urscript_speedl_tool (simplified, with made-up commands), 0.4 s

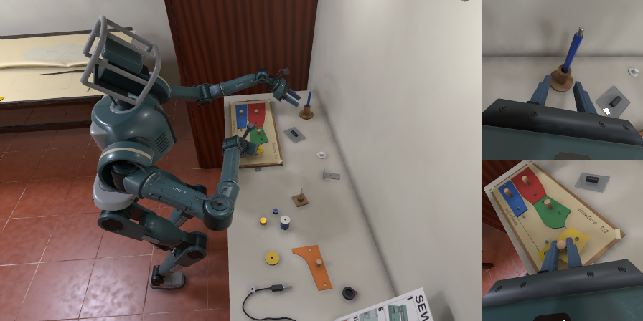R 0 908 952, 31 69 66, 90 1 -43, 16. L 229 902 1259, 80 56 -21, -26 0 -97, 44. Base. Camera 979, -3 72 69, 100 5 0

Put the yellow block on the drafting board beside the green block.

right: speedl(in_tool([-0.013, -0.011, 0.026, 0.00, 0.00, 0.00]), a=5)
right: rq_move(255)
left: speedl(in_tool([0.000, 0.000, 0.000, 0.00, 0.00, 0.00]), a=5)
left: rq_move(152)
set_base([0.000, 0.000, 0.000])
